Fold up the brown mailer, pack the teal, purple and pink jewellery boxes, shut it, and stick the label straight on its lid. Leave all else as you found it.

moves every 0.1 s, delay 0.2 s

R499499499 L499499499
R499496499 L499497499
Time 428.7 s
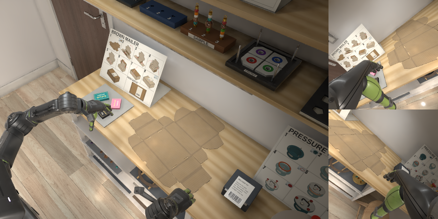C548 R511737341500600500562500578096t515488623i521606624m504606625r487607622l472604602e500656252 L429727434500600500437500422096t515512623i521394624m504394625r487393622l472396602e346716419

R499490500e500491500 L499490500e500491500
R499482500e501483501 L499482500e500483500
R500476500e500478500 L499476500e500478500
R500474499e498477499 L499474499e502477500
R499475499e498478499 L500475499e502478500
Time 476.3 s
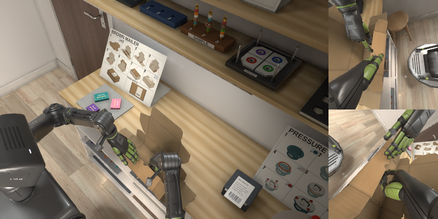C548 R500761389526596503433516573000t533578595i529610621m505541564r490538559l478537554e510734302 L444749402457590506411457513029t556396574i527357596m504347601r483355597l460377585e380720435

Lm489498495
hold
Lm489498496
Ri506492503 Lm489498497
L502506503501497504500
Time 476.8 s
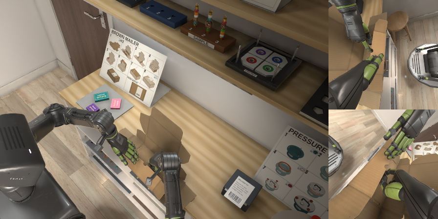C548 R499761389526596503433516573000t533578595i529610620m505541564r490538559l478537554e510734302 L444749402457590506411457513029t556396574i527357596m504347601r483355597l460377585e380720435

Ri506491503 L497505502500499498500
Ri506492503 L491504500498500491500m489498497
Ri506492503 L489509491497502488500
L489515480497504486500m493499498
L489518478497506486500m500499499
L489519483496508486500m506501502
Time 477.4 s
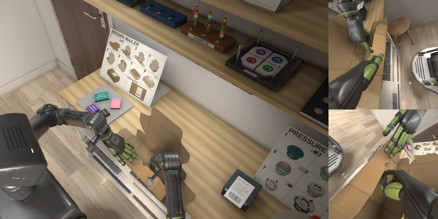C548 R500761389525597504433515573000t533578595i530610622m505541564r490538559l478537554e510733302 L442752399473596505405473518030t556396574i527357596m494345598r482355597l460377585e366723433

Ri505493502 L488518489496510487500m509502503
R499510496 L485516492496511488500m508502504l500500501
R498502497i504493502 L481512493496510491500m505501502
R497494498495500496500 L476508493497510493500
R496492497496506498500 L468504507498508495500
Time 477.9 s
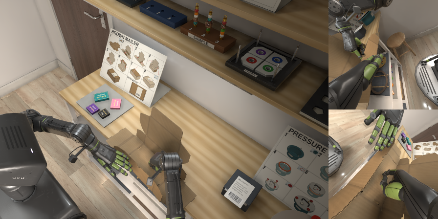C548 R500760389526597502433516572000t533578595i531609622m505541564r490538559l478537554e510733303 L434762391499600500407499537030t556396574i527357596m503345601r482355597l460377585e343722428

R495494495497513500500i499500500 L461501523498504497500m501500500
R494498493497517502500i496505498 L459497533499502498500m500501500l500500499
R494499493498518503500i496506498 L461493536
R494499493499518503500i497504499 L464489537500499501500l500501500
R494498494499518503500 L467487536500497503500m500496494l500501501
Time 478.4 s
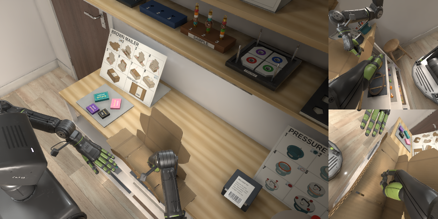C548 R497759386524597492448519583000t533578595i531607622m505541564r490538559l478537554e509734303 L417762401506600498411506544028t556396574i527357596m504350607r482355597l460378587e320695425

R493499495498518503500 L482485537500495503500l499498497
R493499495498517503500 L499484537500493502500l499497496
R493499496498517504500 L512483538500492503500
R493498496499518504500 L518482538499491503500
R492498496499518503500 L521482538499490503500
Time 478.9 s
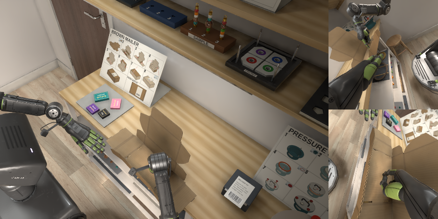C548 R493758383512598482480520596000t533578595i529610622m505541564r490538559l478537554e506737303 L408754424502600498406503535028t556396574i527357596m504350606r482355597l460380589e316683422

R492498497498518503500 L520483535500490502500m500501500
R492498497498517503500 L513489522500494501500m500497496
R492498498499517503500 L505495507
R493501498499515503500
R494505498499512502500
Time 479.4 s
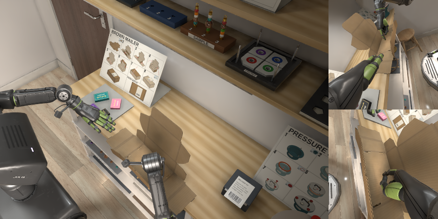C548 R488758382500597477509522597000t533578595i529610622m505541564r490538559l478537554e502741305 L416747439499600496402500522027t556396574i527357596m504351608r482355597l460380589e322693427

R496511498499508501500
R498514499500504501500
R499510499i500501499
R499509497498500500500i500502499
R500508498
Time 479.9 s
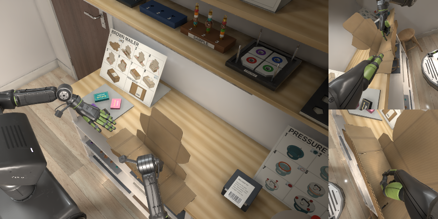C548 R485761382494598480525521595000t533578595i528608622m505541564r490538559l478537554e499744304 L415747439500600497403500522028t556396574i527357596m504350606r482355597l460380589e322693427

Ri501502499
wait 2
Ri501501500 L501500500
L502500501
hold
Ri502502500
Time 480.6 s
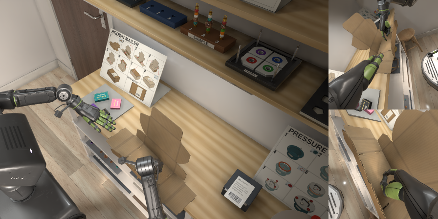C548 R485761382494598480525520595000t533578595i528609621m505541564r490538559l478537554e499744304 L415747439500600497403500522028t556396574i527357596m504350606r482355597l460380589e322694427

Ri502503499
Ri502504499
Li500501502m500497496
Lt499504506i501505506m500518513r500507507l500498497
Ri502504498 Lt496511513i502517516m500572519r502545524l502517512
Lt489518517i502528521m501605485r506593506l510560513
Ri502505498 Lt480519513i502523516m501583446r507596459l517582482
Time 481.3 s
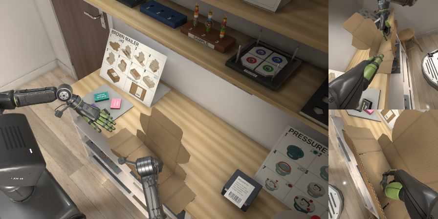C548 R485761382494598480525520595000t533578595i528609622m505541564r490538559l478537554e499744304 L415747439500600497403500522005t553403584i528368608m504399628r484384617l462389597e322694427

Lt482513507i501514508m501537441r505558439l513560455
Lt489507502i500508504l509522455
Ll503501478
Lt500503501m500500497r500499496l501499493
R501508499i502505498 L510505504499498499500t501503501
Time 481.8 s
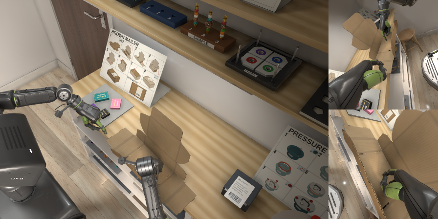C548 R485761382494598480525520595000t533578595i529609622m505541564r490538559l478537554e499744304 L415747439500600497403500522000t532419594i529389621m505460565r490463560l478463557e322694427

R501509499 L526515510499494497500
R500510499 L539522515498491496500
L545524517498491495500t499500500e532533510
L545521521498493496500
Ri503506498 L545515526498498498500
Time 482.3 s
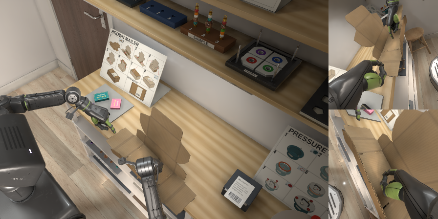C548 R485761382494598481525520595000t533578595i528609622m505541564r490538559l478537554e499744303 L432757446507600494401507510000t533422595i529390622m505460564r490462559l478462555e333706431

L545511525498501499500
Ri503506497 L545509519499502500500
Ri503507497 L541510507499502500500
L534511492500503500500
Ri502507497 L520510485500506500500
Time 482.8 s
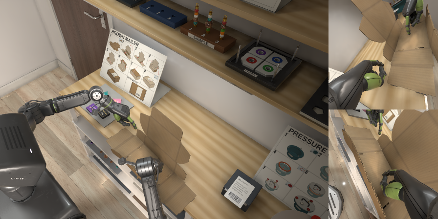C548 R486761382494598481525519595000t533578595i529609622m505541564r490538559l478537554e499744303 L453762455507599490401509511000t533422595i529390622m505460564r490462559l478462555e358718435

L501504487499511499500
Ri502508496 L488499490499514496500
Ri502507497 L484498490500514491500
L485499485501513487500
Ri502507497 L490501480501511485500
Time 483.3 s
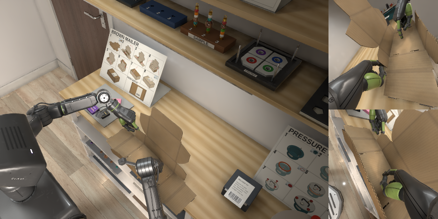C548 R486761382494598481525519595000t533578595i529609622m505541564r490538559l478537554e499744303 L453764447514598488407517533000t533422595i529390622m505460564r490462559l478462555e359721433

L497501476501510486500i500500499
L506500474501510488500
L515500474502509489500i501499499e503509495
L524503477503507489500i502499500
L528505483503505490500i502498500
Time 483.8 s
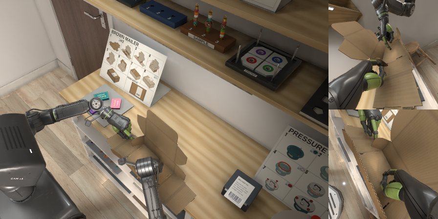C548 R485761382494598481525520595000t533578595i529610621m505541564r490538559l478537554e499744303 L455764435533594487420535548000t533422595i528392621m505460564r490462559l478462555e353726429

L526506492501503491500
L524505498501502492500i501498499
Ri502506497 L523506501501501493500i500498499
L518505502500501495500
R500509500 L510503501
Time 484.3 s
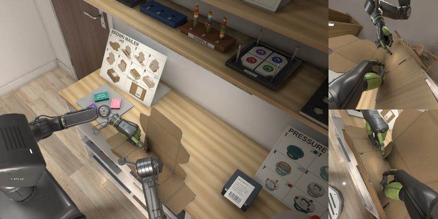C548 R485761382494598481525520595000t533578595i529610621m505541564r490538559l478537554e499744303 L469767430547587488430545555000t533422595i530390621m505460564r490462559l478462555e363734425

hold
Ri501506498 L500500501i499499500
Ri501505498 Li499500500
hold
Li499501500
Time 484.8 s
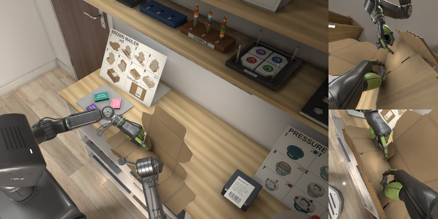C548 R485761382494598481525520595000t533578595i529610621m505541564r490538559l478537554e499744303 L472767430549586487431547555000t533422595i530389621m505460564r490462559l478462555e365735425

Ri501506498 L500501502
hold
Li499501501
Ri501505498 L501500501
Li499501501
hold
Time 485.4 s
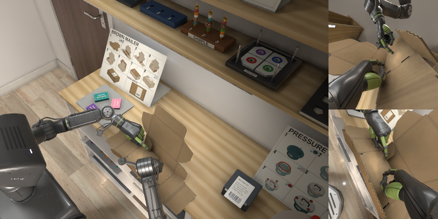C548 R485761382494598481525520595000t533578595i529610621m505541564r490538559l478537554e499744303 L471768431549586487431547555000t533422595i529389621m505460564r490462559l478462555e365735425

Ri501505499
Ri501504499
Ri502505498
Ri502506498
hold
Li499500500
Ri502507497
Ri501505498
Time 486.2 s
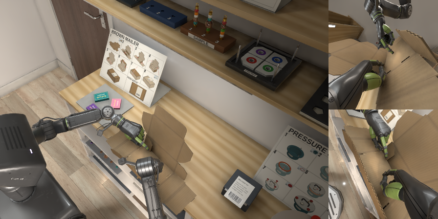C548 R485761382494598481525519595000t533578595i529609622m505541564r490538559l478537554e499744303 L472768431549586488431547555000t533422595i529390622m505460564r490462559l478462555e365735425

L491498501500499503500
Ri502505497 L474493501499498508500i500500499
L464491507498498512500
L464492518498499514500
Ri502507497 L478494527498503512500i501500500
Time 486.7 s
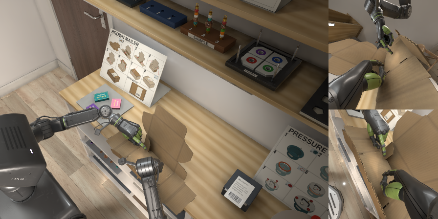C548 R486761382494598481525519595000t533578595i529609622m505541564r490538559l478537554e499744303 L464766431542590488426542553000t533422595i528390621m505460564r490462559l478462555e357730427

L496495532498508509500
Ri502506498 L513493530498512506500
L526489526499515504500
L532488520500516502500
L531492514501513502500
